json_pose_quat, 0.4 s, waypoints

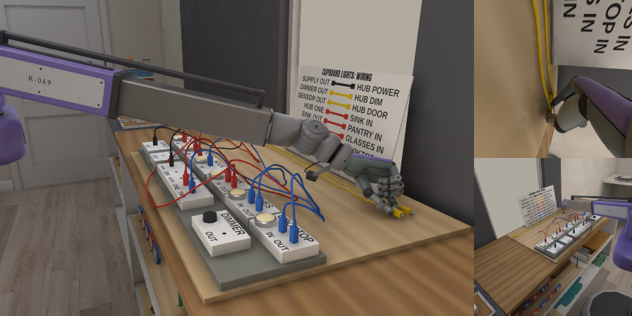R 781 -566 869, -13 -79 -60, 99 -17 0, 0, tips 14 39 122, 18 60 122, 6 35 83, -8 30 73, -17 31 65. Base. Camera 118 -1005 1212, 51 81 -30, 84 -54 -1
{"arm": {"position": [0.781, -0.566, 0.869], "rotation": [0.287, 0.685, 0.577, -0.340], "gripper": 0.000, "thumb": [0.014, 0.039, 0.122], "index": [0.018, 0.060, 0.122], "middle": [0.006, 0.035, 0.083], "ring": [-0.008, 0.030, 0.073], "little": [-0.017, 0.031, 0.065]}, "base": [0.000, 0.000, 0.000]}

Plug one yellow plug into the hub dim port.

{"arm": {"position": [0.781, -0.567, 0.924], "thumb": [0.016, 0.047, 0.119], "index": [0.017, 0.053, 0.120], "middle": [0.007, 0.033, 0.077], "ring": [-0.008, 0.028, 0.067], "little": [-0.016, 0.030, 0.060]}}
